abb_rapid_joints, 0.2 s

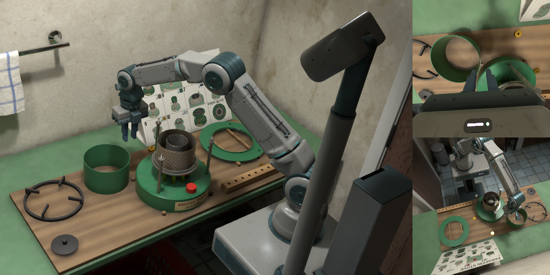R joints -24 48 -4 73 4 59 18, 641 229 182, -1 0 -100, 3 -100 0, 22. Torso joints 574. Base. Camera -630 977 1253, 62 -53 -58, -58 -81 12
MoveAbsJ [-24.2,47.6,-4.5,73.4,3.7,59.5,17.6], vmax, fine, tool0;
g_MoveTo 21.9;
Set_torso [574.5];
Set_base [0.0,0.0,0.0];

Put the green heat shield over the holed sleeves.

MoveAbsJ [-23.9,51.4,-4.3,71.8,3.9,56.8,17.5], vmax, fine, tool0;
Set_base [0.0,0.1,0.0];
